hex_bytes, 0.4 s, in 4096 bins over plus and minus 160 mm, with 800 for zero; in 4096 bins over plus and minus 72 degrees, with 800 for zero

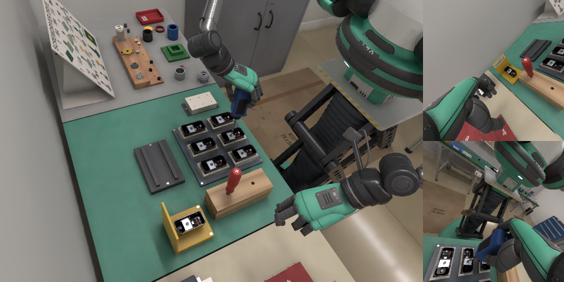R 153 582 596, 11 99 3, 99 -11 2, 36, tips 13 21 124, 22 71 125, 4 73 125, -13 65 122, -27 67 109. L 251 573 238, 0 100 3, 98 0 20, 54, tips 15 -12 124, 23 -81 125, 6 -81 126, -10 -40 66, -21 -40 59. Base. Camera 1584, 9 80 59, 99 -11 0

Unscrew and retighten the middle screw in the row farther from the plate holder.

8007F1880800800800C93800800800800800800800800800800800800800800800800800800800800800705800800800800800800800800800800800800800800800800800800
